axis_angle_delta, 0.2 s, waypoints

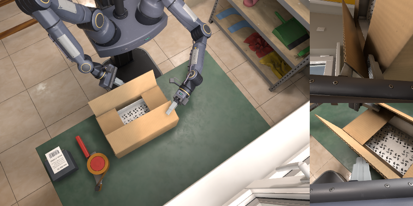R 399 -215 992, 50 53 -69, 73 -69 0, 0. L 629 -89 945, 34 -91 -24, -8 22 -97, 27. Base. Camera 894 -369 2074, -29 21 -94, 53 85 3

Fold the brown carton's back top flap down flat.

right position: 7.6 -0.3 1.6; rotation: -0.18 0.20 0.96 1.2
left position: 0.0 0.0 -0.4; rotation: 0.19 0.97 -0.18 0.6; gripper: 2.7
base: 0.0 0.1 0.0
